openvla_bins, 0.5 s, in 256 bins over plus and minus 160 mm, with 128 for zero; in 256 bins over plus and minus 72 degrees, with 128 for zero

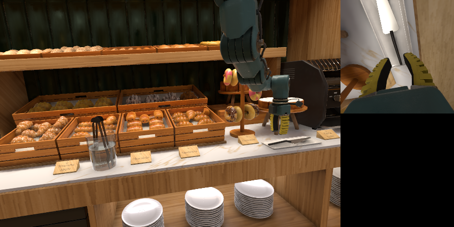R 522 87 909, 6 98 19, 15 18 -97, 36. Base. Camera 361, -6 -98 -19

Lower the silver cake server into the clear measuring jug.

133 158 133 128 128 128 88 128 128 128
